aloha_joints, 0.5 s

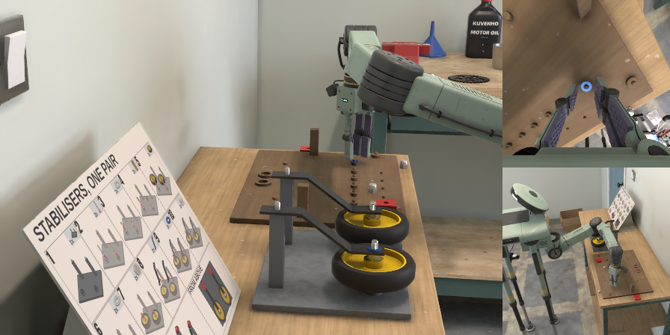R joints -9 109 85 102 71 91 -47, 579 -341 49, 0 0 -100, -73 -69 0, 30. Torso joints 579. Base. Camera 785 1391 551, 2 -95 -30, -100 -2 0
[-0.164, 1.898, 1.481, 1.776, 1.232, 1.586, -0.817, 0.25, 0.579, 0.000, 0.000, 0.000]

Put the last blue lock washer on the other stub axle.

[-0.166, 1.885, 1.499, 1.787, 1.248, 1.569, -0.819, 0.25, 0.579, 0.000, 0.000, 0.000]
